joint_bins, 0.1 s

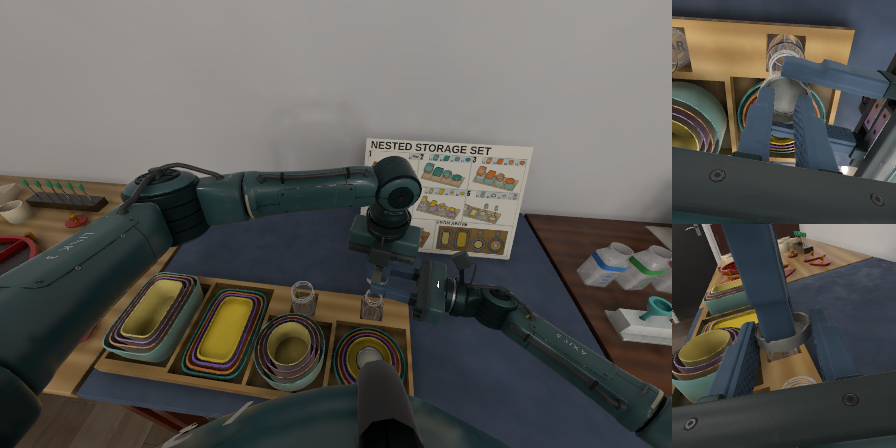R joints 26 40 -54 92 -35 40 76, 439 -30 148, 18 98 -2, 98 -18 0, 40. L joints 77 9 -85 87 77 -92 67, 439 -25 164, 0 1 -100, -17 -99 -1, 17. Torso joints 420. Base. Head 8 43. Camera 111 11 593, 72 10 -68, 14 -99 0

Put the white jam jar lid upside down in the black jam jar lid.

128 128 128 128 128 128 128 66 128 128 128 128 128 128 128 60 128 128 128 128 128 128
